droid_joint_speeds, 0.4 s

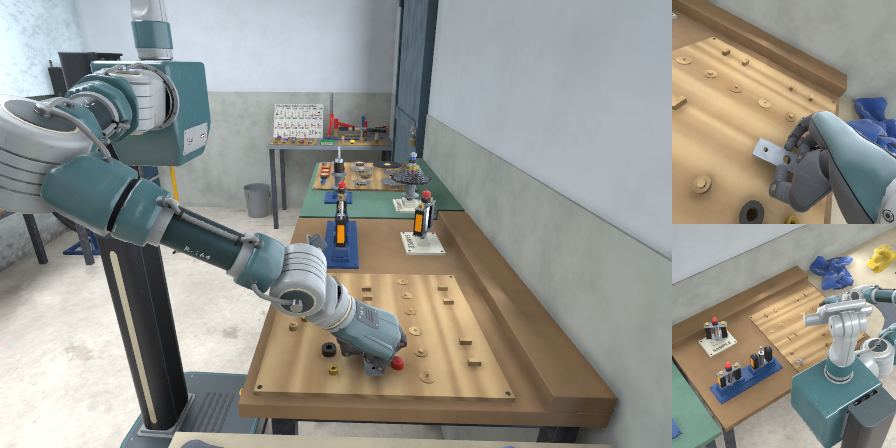R joints 80 77 -111 90 107 -21 -2, 523 -373 5, -2 27 -96, 100 9 0, 11, tips 18 30 106, 17 66 108, 6 44 63, -10 42 56, -22 42 51. Torso joints 727. Base. Camera 498 -869 440, -6 92 -38, 100 7 1

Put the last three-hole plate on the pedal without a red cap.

[0.06, 0.04, 0.01, 0.05, -0.06, -0.06, 0.07, 1.00, 0.000, 0.000, 0.000, 0.000, -0.002, 0.000, 0.000, 0.002, -0.002, 0.001, 0.002, -0.002, 0.000, 0.000, 0.000, 0.000, 0.000, 0.000, 0.000]
